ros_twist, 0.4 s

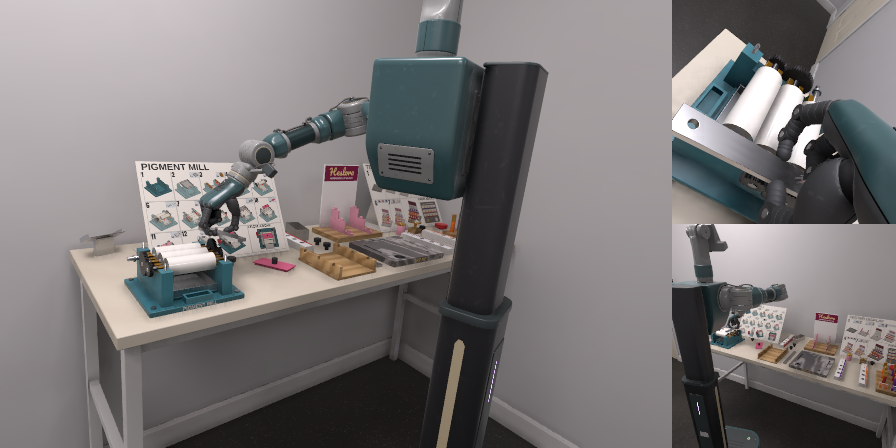R 501 109 925, 0 -2 -100, 26 96 -2, 9, tips 21 30 107, 25 62 108, 6 45 62, -10 43 56, -22 42 51. Base. Camera -266 738 1213, 55 -80 -24, -81 -58 9

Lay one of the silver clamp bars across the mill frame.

twist: {linear: {x: 0.008, y: 0.040, z: -0.023}, angular: {x: 0.00, y: -0.01, z: 0.02}}
gripper: {position: 0.000}
thumb: {thumb_x: 0.000, thumb_y: 0.000, thumb_z: 0.000}
index: {index_x: 0.000, index_y: 0.000, index_z: 0.000}
middle: {middle_x: 0.000, middle_y: 0.000, middle_z: 0.000}
ring: {ring_x: 0.000, ring_y: 0.000, ring_z: 0.000}
little: {little_x: 0.000, little_y: 0.000, little_z: 0.000}
cmd_vel: {linear: {x: 0.000, y: 0.000}, angular: {z: 0.000}}
